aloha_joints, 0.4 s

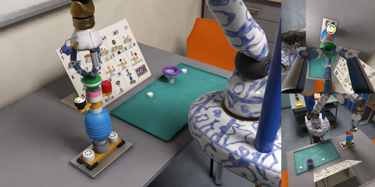R joints -71 29 -43 81 20 77 45, 428 329 343, 0 0 -100, 95 -31 0, 16, tips 0 -16 146, 13 8 146, -14 8 146. Torso joints 522. Base. Camera -248 896 833, 54 -64 -55, -78 -63 -3
[-1.233, 0.513, -0.749, 1.416, 0.353, 1.348, 0.787, 0.11, 0.000, -0.016, 0.146, 0.013, 0.008, 0.146, -0.014, 0.008, 0.146, 0.522, 0.000, 0.000, 0.000]

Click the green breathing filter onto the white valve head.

[-1.230, 0.524, -0.741, 1.437, 0.360, 1.317, 0.782, 0.01, 0.000, 0.002, 0.137, -0.009, -0.004, 0.132, 0.008, -0.005, 0.132, 0.521, 0.000, 0.000, 0.000]
